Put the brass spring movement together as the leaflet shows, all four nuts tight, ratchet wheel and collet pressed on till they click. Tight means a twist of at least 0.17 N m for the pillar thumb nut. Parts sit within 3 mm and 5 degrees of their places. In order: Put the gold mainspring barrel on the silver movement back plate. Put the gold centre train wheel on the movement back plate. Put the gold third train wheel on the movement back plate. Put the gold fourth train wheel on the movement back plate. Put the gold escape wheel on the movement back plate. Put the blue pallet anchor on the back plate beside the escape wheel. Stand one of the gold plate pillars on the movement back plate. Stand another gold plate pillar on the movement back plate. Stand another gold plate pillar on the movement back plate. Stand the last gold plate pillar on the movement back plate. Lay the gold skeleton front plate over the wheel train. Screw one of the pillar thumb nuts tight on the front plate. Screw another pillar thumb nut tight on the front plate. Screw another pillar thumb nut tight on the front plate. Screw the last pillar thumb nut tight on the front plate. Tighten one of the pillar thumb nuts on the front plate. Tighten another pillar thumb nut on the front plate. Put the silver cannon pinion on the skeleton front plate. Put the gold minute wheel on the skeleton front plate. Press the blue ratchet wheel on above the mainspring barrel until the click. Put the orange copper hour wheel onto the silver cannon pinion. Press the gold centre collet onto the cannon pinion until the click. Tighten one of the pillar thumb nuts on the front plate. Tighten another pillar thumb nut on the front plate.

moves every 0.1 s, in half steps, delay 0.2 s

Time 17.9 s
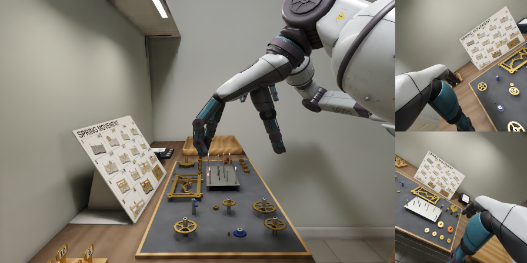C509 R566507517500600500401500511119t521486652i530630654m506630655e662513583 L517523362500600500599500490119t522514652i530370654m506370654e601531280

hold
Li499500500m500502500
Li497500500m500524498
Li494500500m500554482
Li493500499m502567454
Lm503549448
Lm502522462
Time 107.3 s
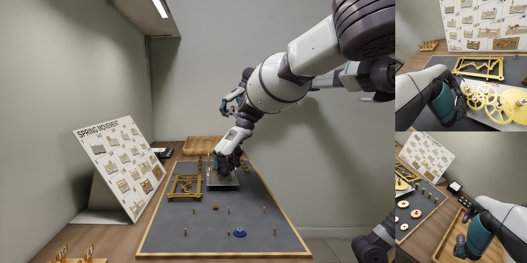C509 R544534577500600500400500494019t524531633i525586635m509554593e675488628 L523569453508597522577480560000t524457633i527432636m509445584e572470355

L500512498
L500514500
L500518500
hold
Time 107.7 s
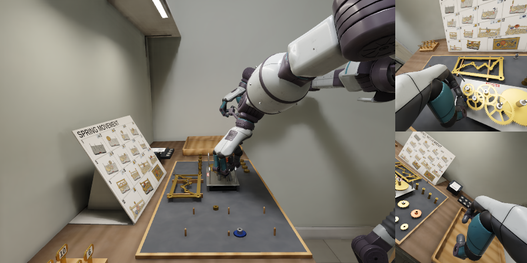C509 R545534577500600500400500494019t524531633i525586635m509554593e675488628 L522569453508597522577480560000t524457632i527431636m509445584e572470355

L502518500
Lm500500499
Li501505498m500500498
L502516500498498498500
L502514502498494498500m500500498e494500515
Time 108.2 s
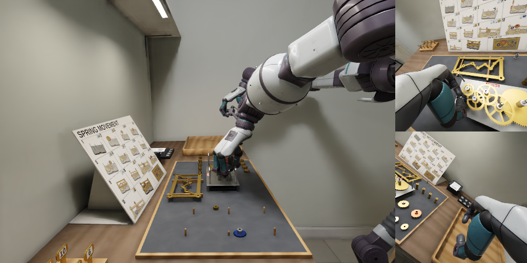C509 R545534577500600500400500494019t524531633i525586635m509554593e675488628 L522570453508597522577480560000t524457631i527431635m509445584e572471355

L502512502500488500500e494498515
L502512502500484500500e494504513
L502514500498486500500
L500514500498498500500
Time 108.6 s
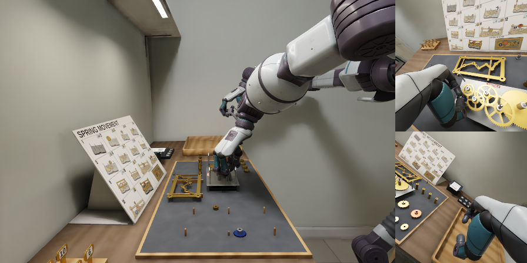C509 R545534577500600500400500494019t524531633i525586635m509554593e675488628 L522570453506597522573480565000t523458632i528432635m509445582e571470357

L502516500500510498500
L500516500500520498500
L500516500500526500500
L500516500500524500500
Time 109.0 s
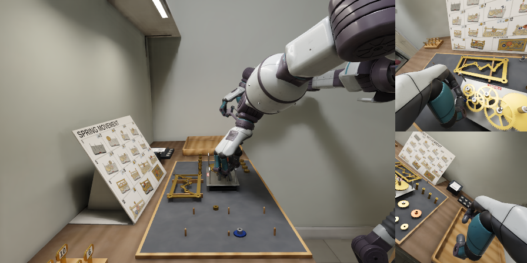C509 R545534577500600500400500494019t524531633i525586635m509554593e675488628 L522570453507597522574480564000t523458632i528432635m509445582e571470356

L500516500500518500500
L502516500500502500500e499498504
L502516500500488498500e494504513
L502516500498484498500e492510515
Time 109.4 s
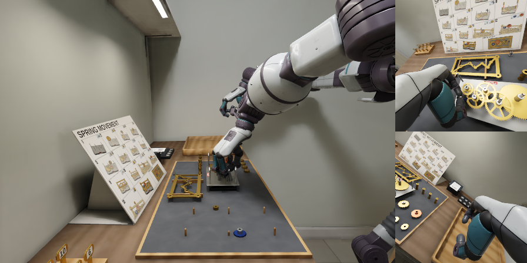C509 R545534577500600500400500494019t524531633i525586635m509554593e675488628 L522570453510597521583481553000t524458632i528432635m509445582e572470353

L502516500498488500500e494506513
Le495508509
hold
hold
